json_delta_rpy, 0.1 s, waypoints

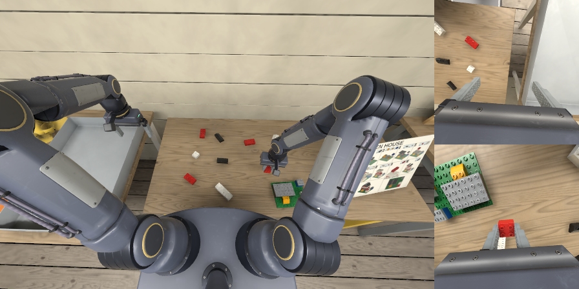R 398 -244 89, 1 0 -100, 11 99 0, 30. L 437 344 307, 0 0 -100, 0 100 0, 110. Base. Camera 44 2 836, 55 1 -83, 2 -100 0

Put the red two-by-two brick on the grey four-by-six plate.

{"right": {"position": {"x": -66.9, "y": -77.1, "z": -6.7}, "rotation": {"roll": -0.5, "pitch": 0.1, "yaw": 9.0}, "grip": 0.00}, "left": {"position": {"x": 0.2, "y": 0.7, "z": -0.3}, "rotation": {"roll": 0.1, "pitch": -0.1, "yaw": 0.0}}, "base": {"forward": 0.1, "left": -0.2, "turn_left": 0.0}}
